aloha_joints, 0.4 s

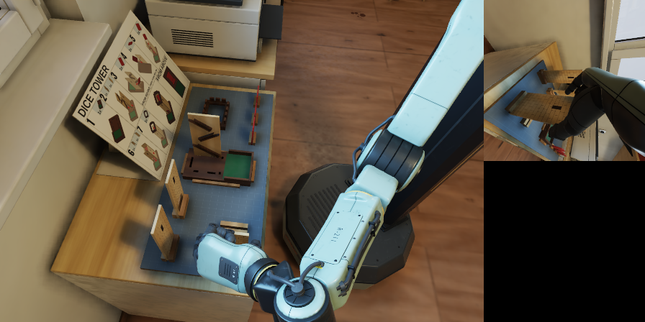R joints -27 37 68 -57 -109 28, 649 96 898, -37 -57 -73, 84 -54 0, 61, tips 20 2 149, 19 111 151, 8 53 89, -13 48 80. Torso joints 619. Base. Camera 735 295 1527, -26 -49 -83, -90 44 3
[-0.478, 0.637, 1.190, -0.988, -1.894, 0.483, 0.53, 0.020, 0.002, 0.149, 0.019, 0.111, 0.151, 0.008, 0.053, 0.089, -0.013, 0.048, 0.080, 0.619, 0.000, 0.000, 0.000]

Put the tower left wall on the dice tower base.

[-0.474, 0.619, 1.199, -0.986, -1.886, 0.490, 0.47, 0.019, 0.008, 0.149, 0.020, 0.104, 0.151, 0.008, 0.053, 0.089, -0.013, 0.049, 0.078, 0.619, 0.000, 0.000, 0.000]
